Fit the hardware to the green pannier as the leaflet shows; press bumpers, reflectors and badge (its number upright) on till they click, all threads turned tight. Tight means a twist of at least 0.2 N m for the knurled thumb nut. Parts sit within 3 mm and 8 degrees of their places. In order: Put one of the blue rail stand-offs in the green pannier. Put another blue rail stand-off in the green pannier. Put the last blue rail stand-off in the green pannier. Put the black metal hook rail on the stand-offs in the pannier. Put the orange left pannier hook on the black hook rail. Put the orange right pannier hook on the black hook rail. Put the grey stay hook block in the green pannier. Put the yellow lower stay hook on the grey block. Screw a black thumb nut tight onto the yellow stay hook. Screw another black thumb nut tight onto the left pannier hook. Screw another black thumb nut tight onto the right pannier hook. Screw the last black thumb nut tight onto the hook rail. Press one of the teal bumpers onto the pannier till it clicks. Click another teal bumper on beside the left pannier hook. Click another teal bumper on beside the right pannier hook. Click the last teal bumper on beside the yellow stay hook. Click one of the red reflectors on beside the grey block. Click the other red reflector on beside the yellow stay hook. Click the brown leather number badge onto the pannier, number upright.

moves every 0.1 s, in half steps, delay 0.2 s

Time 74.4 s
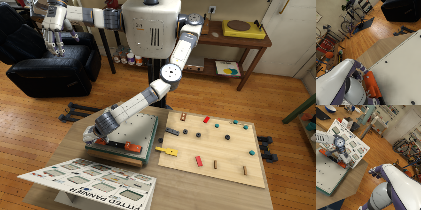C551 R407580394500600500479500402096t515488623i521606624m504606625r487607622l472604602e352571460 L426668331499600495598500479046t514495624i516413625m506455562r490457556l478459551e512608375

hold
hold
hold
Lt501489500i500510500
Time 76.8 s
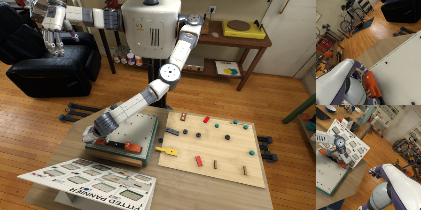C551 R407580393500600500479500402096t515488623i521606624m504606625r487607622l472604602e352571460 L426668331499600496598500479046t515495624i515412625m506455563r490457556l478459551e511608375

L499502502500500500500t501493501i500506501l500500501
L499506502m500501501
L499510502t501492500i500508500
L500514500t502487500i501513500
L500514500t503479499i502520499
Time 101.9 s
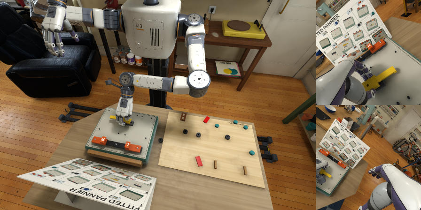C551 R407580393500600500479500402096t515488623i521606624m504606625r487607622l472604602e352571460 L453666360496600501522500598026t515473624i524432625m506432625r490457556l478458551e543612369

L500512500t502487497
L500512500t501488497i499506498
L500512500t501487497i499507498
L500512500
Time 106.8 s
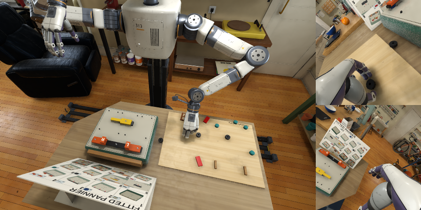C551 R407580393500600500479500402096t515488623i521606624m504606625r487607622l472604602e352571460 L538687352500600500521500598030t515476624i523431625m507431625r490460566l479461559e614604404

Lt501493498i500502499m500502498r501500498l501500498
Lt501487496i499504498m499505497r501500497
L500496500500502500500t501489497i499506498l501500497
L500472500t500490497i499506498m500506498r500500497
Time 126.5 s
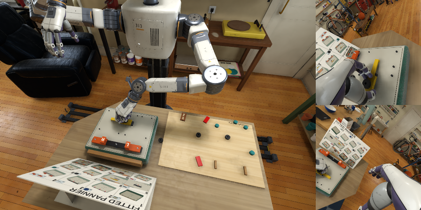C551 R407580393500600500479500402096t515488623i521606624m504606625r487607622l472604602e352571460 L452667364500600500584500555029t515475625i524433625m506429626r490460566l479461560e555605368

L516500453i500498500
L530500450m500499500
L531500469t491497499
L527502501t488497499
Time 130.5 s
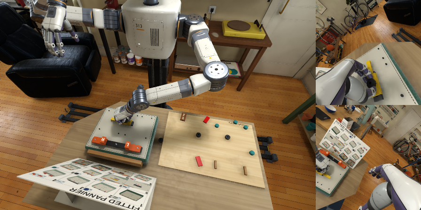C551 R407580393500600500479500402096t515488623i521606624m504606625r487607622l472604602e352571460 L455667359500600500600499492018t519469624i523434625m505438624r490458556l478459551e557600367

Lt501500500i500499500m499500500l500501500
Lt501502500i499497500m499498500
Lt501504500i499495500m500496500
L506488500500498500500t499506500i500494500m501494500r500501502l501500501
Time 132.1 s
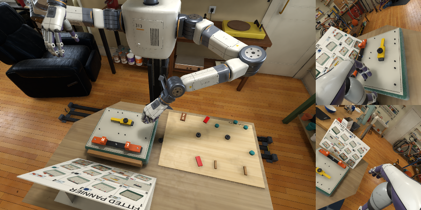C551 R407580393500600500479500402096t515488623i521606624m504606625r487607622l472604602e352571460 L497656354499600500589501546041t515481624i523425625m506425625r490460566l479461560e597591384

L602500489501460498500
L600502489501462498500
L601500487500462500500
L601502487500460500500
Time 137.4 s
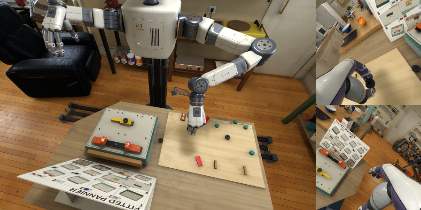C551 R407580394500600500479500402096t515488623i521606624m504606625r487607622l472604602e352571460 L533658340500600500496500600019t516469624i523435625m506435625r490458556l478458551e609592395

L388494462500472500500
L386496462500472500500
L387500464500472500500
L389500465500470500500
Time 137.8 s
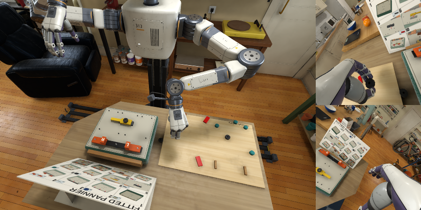C551 R407580393500600500479500402096t515488623i521606624m504606625r487607622l472604602e352571460 L514656333499600500480500598019t516469624i523435625m506435625r490458556l478458551e592594380

L389502465500470500500e367512457
L388504462498472501500e362510468
L388508462498472501500e360510480
L406518471499476502500e378516491
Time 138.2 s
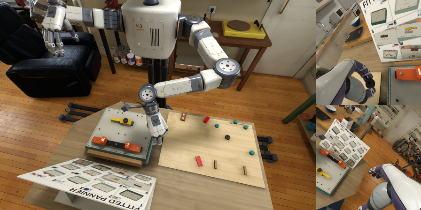C551 R407580393500600500479500402096t515488623i521606624m504606625r487607622l472604602e352571460 L489656325499600500458500591019t516469624i523435625m506435625r490458556l478458551e560597367

L437532481500484500500e413522500
L468534489498490499500e451520504
L489520493
L499504498
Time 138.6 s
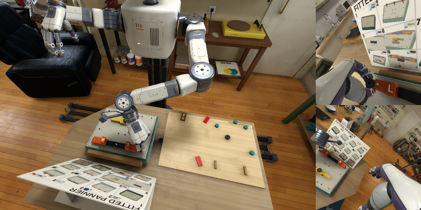C551 R407580393500600500479500402096t515488623i521606624m504606625r487607622l472604602e352571460 L474661321499600500447500585019t516469624i523435625m506435625r490458556l478458551e541601367

hold
hold
L500500500
L500504500
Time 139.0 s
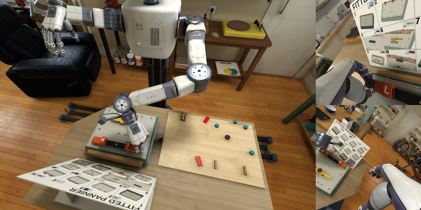C551 R407580394500600500479500402096t515488623i521606624m504606625r487607622l472604602e352571460 L474662321499600499446500584019t516469624i523435625m506435625r490458556l478458551e540601367

L500506500499500502500
L500510500t500488497r500499500
L500510500
L500512500
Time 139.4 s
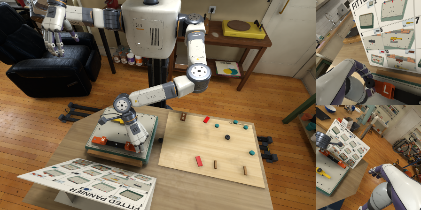C551 R407580393500600500479500402096t515488623i521606624m504606625r487607622l472604602e352571460 L474663320498600499446500584019t516469624i523435625m506435625r490458556l478458551e540602367

L498512499
L500512500
L500510500
L499508502
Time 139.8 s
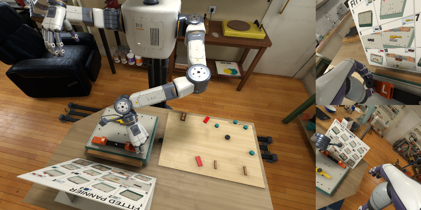C551 R407580393500600500479500402096t515488623i521606624m504606625r487607622l472604602e352571460 L474665320498600499446500584019t515469624i523435625m506435625r490457556l478458551e540603367

L500500500
hold
L500500500
hold
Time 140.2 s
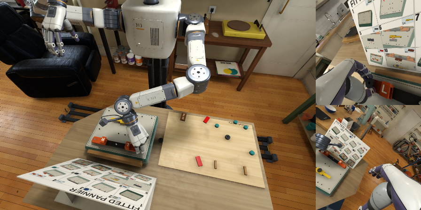C551 R407580394500600500479500402096t515488623i521606624m504606625r487607622l472604602e352571460 L474665320498600499446500584019t515469624i524435625m506435625r490457556l478458551e540603367

hold
hold
L499500502500522500500
L501500502500544500500
L502500501500558500500
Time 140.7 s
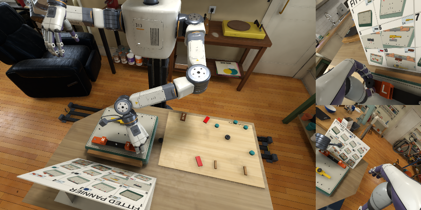C551 R407580393500600500479500402096t515488623i521606624m504606625r487607622l472604602e352571460 L474665320498600499450500587019t515469624i523435625m506435625r490457556l478458551e541603367

L502500501500560500500
L500500500500560500500e553488502
L500500500500554500500t500492497i500504499m500504499
L500500500501536498500t500497499i500501500m500501500
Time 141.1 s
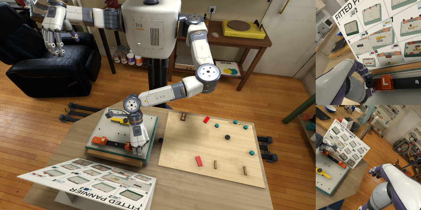C551 R407580393500600500479500402096t515488623i521606624m504606625r487607622l472604602e352571460 L474665320498600500488500599019t516469624i524434625m506435625r490457556l478458551e552602367

L504500501501516496500t500501500i500499500m500499500
L520500511t500503500i500497500m500497500
L532498521
L514498518
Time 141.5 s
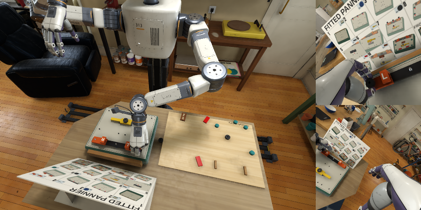C551 R407580393500600500479500402096t515488623i521606624m504606625r487607622l472604602e352571460 L475665321500600500504500600024t516471624i524430625m506433625r490457556l478458551e556600367

L480500513e480498497
L450500508i499507499e454500494
L443500504i498510498e450502495
L455500482i498509498e458498495
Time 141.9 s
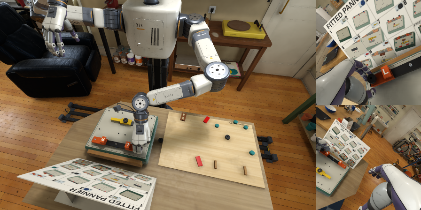C551 R408580393500600500479500402096t515488623i521606624m504606625r487607622l472604602e352570460 L475665322500600500503500600031t516472624i524425626m506428626r490457556l478458551e555600367

L480500460m501508498
L515498457t500502500i501500500
L541500478i501498501m500500499r500500503l500501501
L553502493t499502500m500499500r500500504l501502505
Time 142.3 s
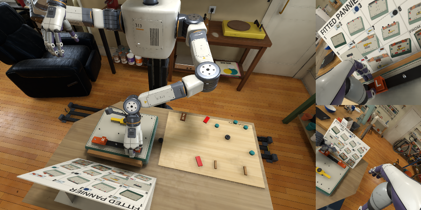C551 R407580394500600500479500402096t515488623i521606624m504606625r487607622l472604602e352571460 L470665317501600501504499600025t516473624i523434624m507433625r490457556l478458551e549600367

L558502501m500498501
L548502521t491497500
L524502541t490493499r500501502l500500502
L485502542t497497500r500500502e496496499
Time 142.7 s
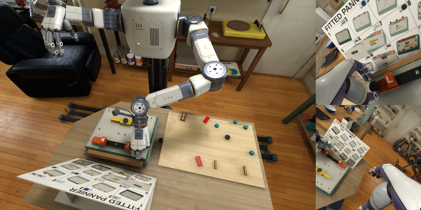C551 R407580394500600500479500402096t515488623i521606624m504606625r487607622l472604602e352571460 L479664318500600500503500600031t516478624i524432625m507431625r490457560l479460555e559600368

L459500522t500499500i500499501r500502504l500500502
L442500510t502500500i500502500
L437500504i501506499
L455500482t501501500i500508499r500501501l500500501
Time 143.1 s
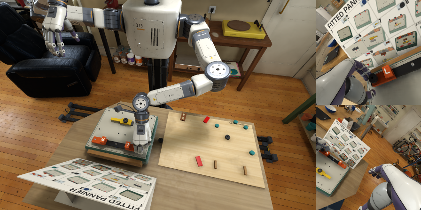C551 R408580393500600500479500402096t515488623i521606624m504606625r487607622l472604602e352571460 L475665322500600500503500600033t514475624i524425626m506428626r490459564l478460557e555600367

L480502458m500507498
L517500457i499500500
L541500478i500499500m500501500r500500501
L553500493l501500501e547488502
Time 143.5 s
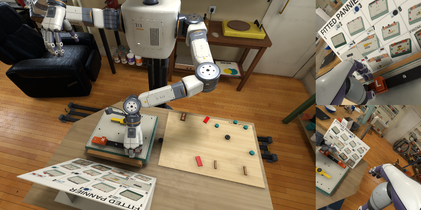C551 R407580394500600500479500402096t515488623i521606624m504606625r487607622l472604602e352571460 L470665317501600501504499600029t515476624i523432625m506431625r490460565l478460558e549601367

L558500501t495498500m500499500e552492505
L546500522t491495499e546494506
L519502544t492491499e530500506
L485502542t498497500l500501500e496500499
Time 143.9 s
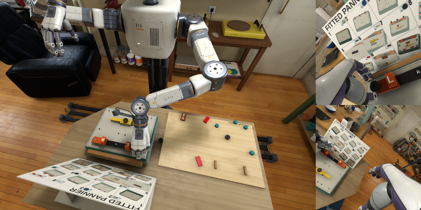C551 R407580394500600500479500402096t515488623i521606624m504606625r487607622l472604602e352571460 L479664318500600500503500600031t515477625i524431625m506431625r490460566l479460559e559599368

L459500522t501500500
L442500510
L439500505
L456502480i500508499
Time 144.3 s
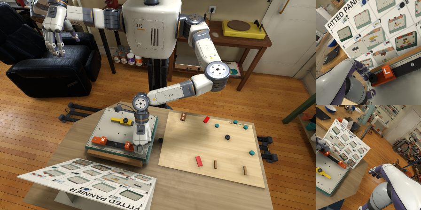C551 R408580393500600500479500402096t515488623i521606624m504606625r487607622l472604602e352571460 L475665322500600500503500600034t514475624i524425626m506428626r490460566l479461559e555600367

L480502458i500502500m500507499
L515498458
L540498480i500499500m500501500e534494503
L553500493e550492505
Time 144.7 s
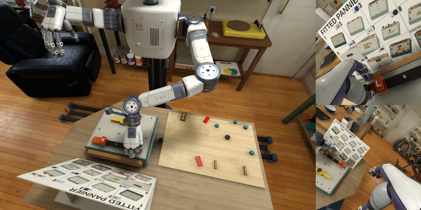C551 R407580394500600500479500402096t515488623i521606624m504606625r487607622l472604602e352571460 L470665317501600501504499600029t515475624i524432625m506431625r490460566l479461559e549601367

L557500494e548490504
L545502493t492495499
Lt493491499
Lt498497500
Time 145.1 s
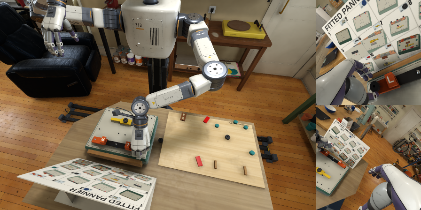C551 R407580394500600500479500402096t515488623i521606624m504606625r487607622l472604602e352571460 L479664316500600500503500600032t515478624i524431625m506431625r490460566l479461559e558599367

Lt501500500
hold
hold
L503500530
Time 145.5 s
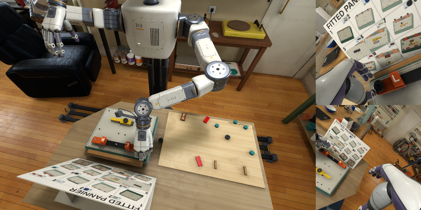C551 R407580393500600500479500402096t515488623i521606624m504606625r487607622l472604602e352571460 L479665316500600500504500600029t514475624i524431625m506431625r490460566l479461559e558599367

L499502551498500501500
L480502544
L459500522500500500500
L442500510
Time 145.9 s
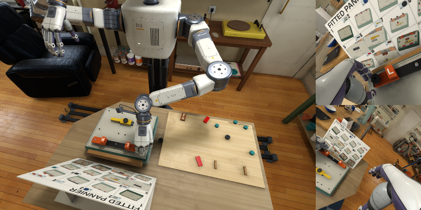C551 R407580393500600500479500402096t515488623i521606624m504606625r487607622l472604602e352571460 L479665322500600499503501600032t515476624i524427626m506431625r490460566l479461559e560600368

L441500505i500508499e448496493
L455500482i500509499
L480500460i500503499m501507498
L515498458i500499500m500504499
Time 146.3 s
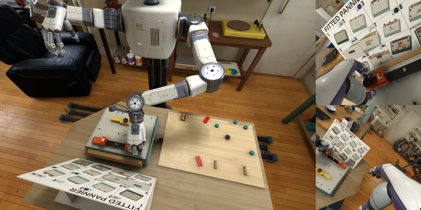C551 R407580393500600500479500402096t515488623i521606624m504606625r487607622l472604602e352571460 L469665322500600500503500600031t515476624i524432625m506428626r490460566l479461559e550600367

L541500478m500501500
L554502491
L556502498m500499500
L544502522t492495499
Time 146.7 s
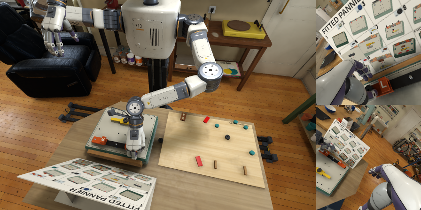C551 R407580393500600500479500402096t515488623i521606624m504606625r487607622l472604602e352571460 L472665317499600500504500600032t520478625i524431625m506431625r490460566l479461559e552600367

L519500544t494492499e528496505
L485500542t499497500e496494499
L460500520t501500500
L442500510
